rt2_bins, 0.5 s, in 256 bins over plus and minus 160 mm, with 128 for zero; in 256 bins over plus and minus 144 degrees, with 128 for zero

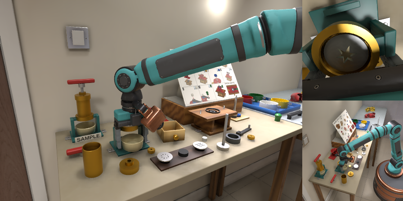R 414 642 34, 0 0 -100, 39 -92 0, 89. Camera -158 638 344, 96 -10 -27, -10 -99 1

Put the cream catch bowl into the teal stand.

0 109 120 135 128 128 128 50
